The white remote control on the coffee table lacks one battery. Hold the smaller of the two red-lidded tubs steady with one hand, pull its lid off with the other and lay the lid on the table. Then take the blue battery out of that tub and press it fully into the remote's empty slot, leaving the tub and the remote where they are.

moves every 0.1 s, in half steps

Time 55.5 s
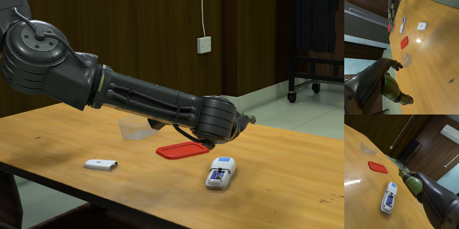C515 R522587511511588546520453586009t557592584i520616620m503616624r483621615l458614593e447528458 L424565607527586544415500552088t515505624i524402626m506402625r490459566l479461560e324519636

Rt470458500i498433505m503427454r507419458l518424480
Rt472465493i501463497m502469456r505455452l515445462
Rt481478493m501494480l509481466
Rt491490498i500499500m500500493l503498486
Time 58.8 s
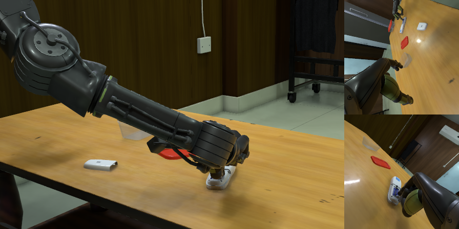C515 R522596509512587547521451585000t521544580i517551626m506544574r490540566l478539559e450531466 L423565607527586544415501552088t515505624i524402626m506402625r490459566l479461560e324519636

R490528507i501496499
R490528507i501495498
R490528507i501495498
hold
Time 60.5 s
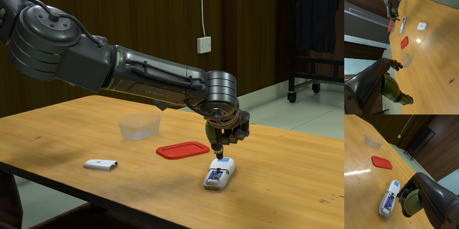C515 R523588517505597522522477595000t521544580i518545624m506544574r490540566l478539559e452523456 L423565607527586544415500552088t515505624i524402626m506402625r490459566l479461560e324519636

R506480551448496513500
R506482542455496510500i499502501
R505484531465498507500
R500490518479500504500
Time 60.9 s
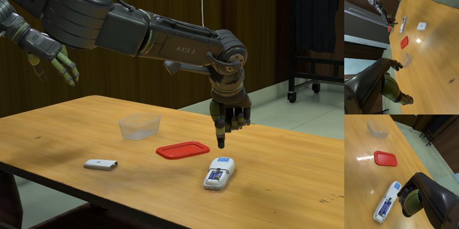C515 R524584524498600491520509598000t521544580i517547624m506544574r490540566l478539559e464513463 L424565607527586544415500552088t515505624i524402626m506402625r490459566l478461560e324519636

hold
R497498499
hold
Ri500501500
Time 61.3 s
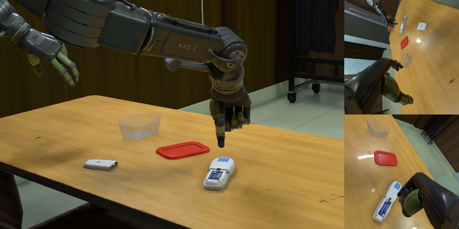C515 R524584524498599490520510597000t521544580i517548624m506544574r490540566l478539559e464513463 L424565607527586544415500552088t515505624i524402626m506402625r490459566l479461560e324519636

Rt499500508i498513503m500501504r500500501
Rt496487532i498541503m499511522r500500513l500499506
Rt496459541i501565492m498546540r498525542l499507530
Rt496430521i503566479m498576528r497562545l495541544
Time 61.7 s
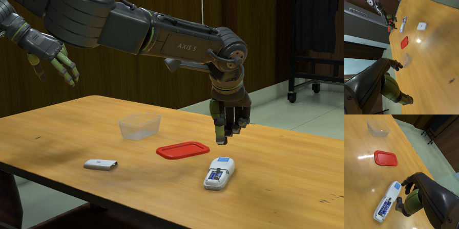C515 R524584524498600490520510597054t517518620i516602624m504572611r488551600l476540582e464513463 L424565607527586544415500552088t515505624i524402626m506402625r490459566l479461560e324519636

Rt498436496i503543479m499572506r497587518l492580520
Rt499461484i504516489r500564495l493575491
Rt499485488i503503496
Ri502500499r501508495
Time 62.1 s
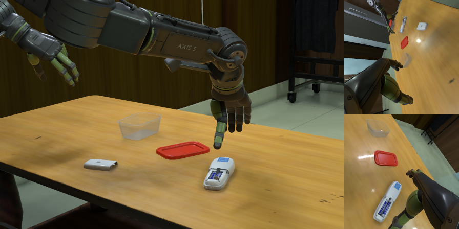C515 R524584524498600490520510597096t515465607i521629607m504629608r487629606l469623586e464513463 L424565607527586544415500552088t515505624i524402626m506402625r490459566l479461560e324519636

R498500501t500503503i501494505m500496504r500496504l502499502
R498514501498500501500i500495505r500496504l501498503
R496528500498502501500i500495504m500496504r500496504l501498503
R494540501497504499500i500499501m500501500
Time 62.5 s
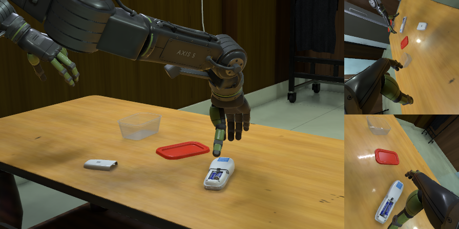C515 R523589524497599489521511597096t515468611i521624612m504625612r488625610l471621588e464515465 L424565607527586544415500552088t515505624i524402626m506402625r490459566l478461560e324519636

R496544500497504499500t500505503i500496502m500499501
R496538500t500501500i500499500m500499500
R497528499t500504502i500496502m500497501
R500520500t500499499i500501499m500499501
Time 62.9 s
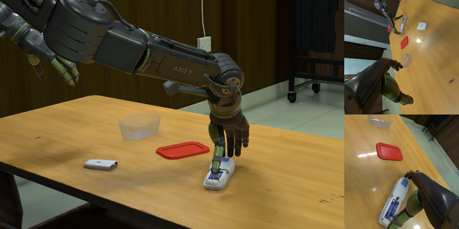C515 R523597524497599489523512597096t515472613i521621613m504624613r488625610l471621589e463519468 L424565607527586544415500552088t515505624i524402626m506402625r490459566l479461560e324519636

R500512500t500502501i500500501
R498506501t500508505i500497502m500498501
Rt500514507i500493503m500496501
Rt500496498i500502499m500501500
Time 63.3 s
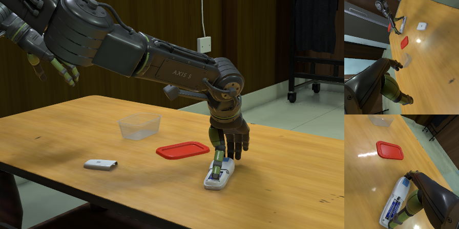C515 R523599524497599489523512597096t515477616i521620614m504621614r488625610l471621589e462520470 L424565607527586544415500552088t515505624i524402626m506402625r490459566l479461560e324519636

Rt500492496i500504498m500502500
Rt500491495i500504498
Rt500499499i500499501m500498502r500497502l501498502
Rt500505503i500495504m500495504r500494504l501496504
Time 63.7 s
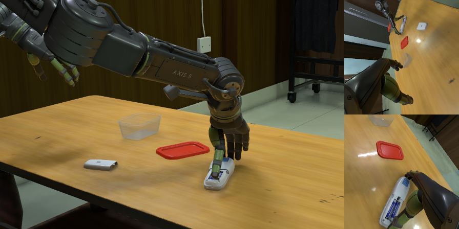C515 R523599524497599489523512597096t515470612i521622614m504622615r488623611l471619590e462520470 L424565607527586544415500552088t515505624i524402626m506402625r490459566l479461560e324519636

Rt500505503m500495504r500494504l501496504
Ri500494504m500495504r500495504l500496504
Rt500502501i500494504m500495504r500495503l500496504
Rt500502501i500499500m500494503r500495503l500495504
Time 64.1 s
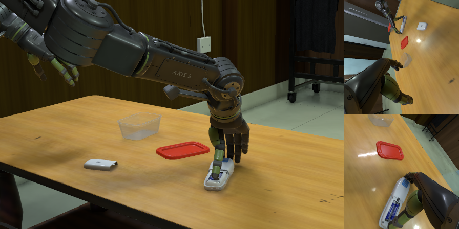C515 R523599524497599489523512597096t515474615i521617618m504616620r488616616l472614595e462520470 L424565607527586544415500552088t515505624i524402626m506402625r490459566l479461560e324519636

Rt500497498m500494503r500495503l500495504
R499500498t500501500i500497501m500498500r500494504l500494504
Rt500507503i500494503m500497500
Ri500494503m500497500
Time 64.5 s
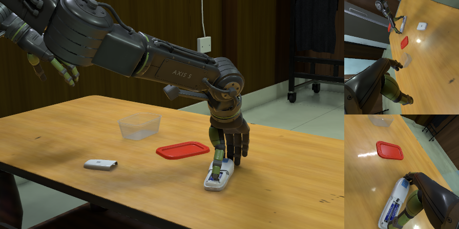C515 R523599524497599489523512597096t516476616i521615618m504614621r488609621l472607600e462520470 L424565607527586544415500552088t515505624i524402626m506402625r490459566l478461560e324519636

Rt500508504m500497501
Rt499507503i500494503m500496501l500499501
Rt499507503i500495503m500496502r500499500
Rt499507503
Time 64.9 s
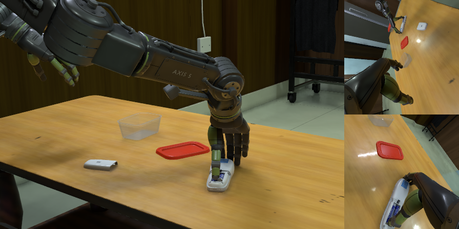C515 R523599524497599489523512597096t516481619i521612621m504612622r488608621l472606601e462520470 L424565607527586544415500552088t515505624i524402626m506402625r490459566l478461560e324519636

Rt499508502i500494502
Rt499509502i500493502m500496501
Rt499510502
Rt499510503i499492503m500495501
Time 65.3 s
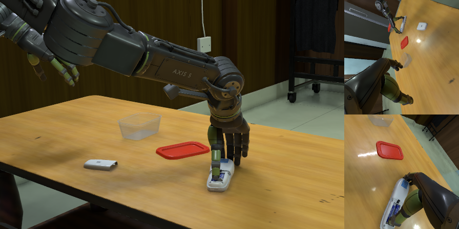C515 R523599524497599488523512597096t516483620i522612620m504612622r488608621l472606601e462520470 L424565607527586544415500552088t515505624i524402626m506402625r490459566l479461560e324519636

Rt500511503i499491503
Rt500513503i499489504m500492502r500499501l500499501
Rt499517504i499487505m500491503r500497501l500497502
Rt499516503
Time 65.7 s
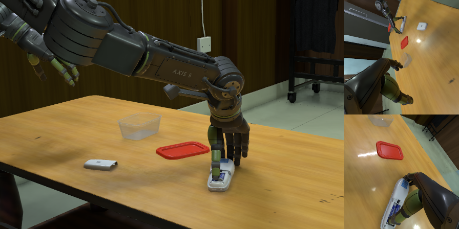C515 R523598524497599489523512597096t516484621i521612621m504612622r488606622l472604603e462520470 L424565607527586544415500552088t515505624i524402626m506402625r490459566l478461560e324519636

hold
hold
hold
hold
Rt499516503
hold
hold
hold
hold
hold
hold
hold
Rm500492502
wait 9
Rt499517503
hold
hold
hold
hold
hold
hold
hold
hold
R498504501
R498506501500500500500
Rt499516503m500491502
R497508499502500499500
R498510501504500500500
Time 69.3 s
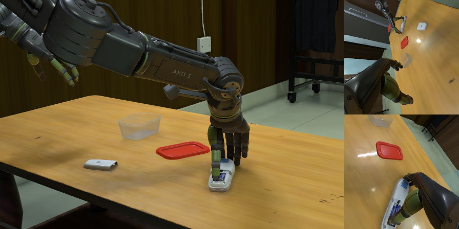C515 R523599524498599490523511597096t516484621i521612621m504612623r488605622l472603603e462520469 L423565607527586544415500552088t515505624i524402626m506402625r490459566l478461560e324519636

hold
R498510501503500501500
hold
R497510499502500499500
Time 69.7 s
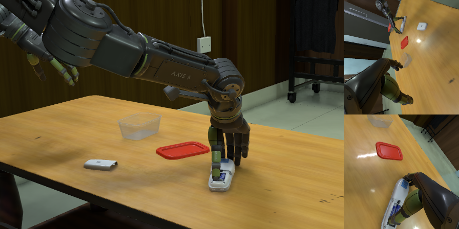C515 R523599524498600491523510597096t516483621i522612621m504611623r488605622l472603603e462521470 L423565607527586544415500552088t515505624i524402626m506402625r490459566l479461560e324519636

hold
hold
R496508502t499511502i499492503m500495501
R497504504t500502501i500498501m500499501
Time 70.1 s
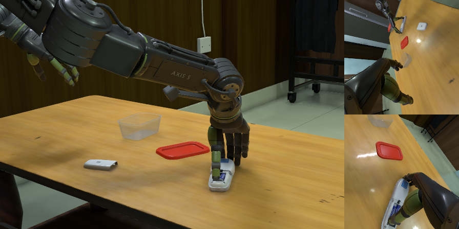C515 R523599524498600491523510597096t516483621i522612621m504612623r488605622l472603603e462521469 L423565607527586544415500552088t515505624i524402626m506402625r490459566l479461560e324519636

R497500504t500498499i500501499m500502499r500502500l500501499
R498494505t500496498i500503498m500504498r500504499l500503498
R499484507t498496497i500507495m500507495r500509495l500509494
R502478508504500498500t500490493i500510493m500510493r500511493l500515489
